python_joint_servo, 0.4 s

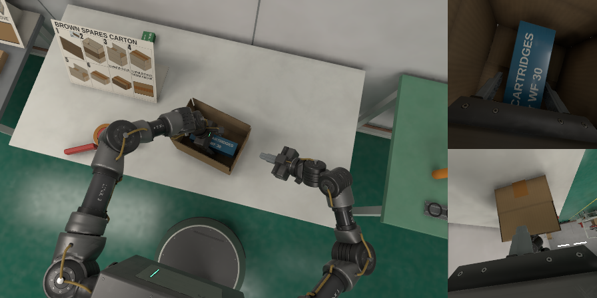R joints 53 36 -50 88 -62 7 46, 583 -123 186, 14 80 -58, -98 18 0, 0. L joints 84 12 -126 64 -32 24 -121, 606 82 45, -3 -42 -91, -100 7 0, 79. Torso joints 790. Base. Camera 337 -47 1271, 20 7 -98, 31 -95 0
right.servo_j([0.928, 0.635, -0.874, 1.533, -1.088, 0.124, 0.803])
right.gripper.move(0.000)
left.servo_j([1.458, 0.210, -2.191, 1.114, -0.563, 0.415, -2.109])
left.gripper.move(0.079)
torso.move(0.790)
base.move(0.000, 0.000, 0.000)

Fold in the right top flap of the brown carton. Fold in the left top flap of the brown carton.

right.servo_j([0.928, 0.634, -0.874, 1.534, -1.088, 0.123, 0.803])
left.servo_j([1.469, 0.215, -2.188, 1.129, -0.568, 0.412, -2.104])
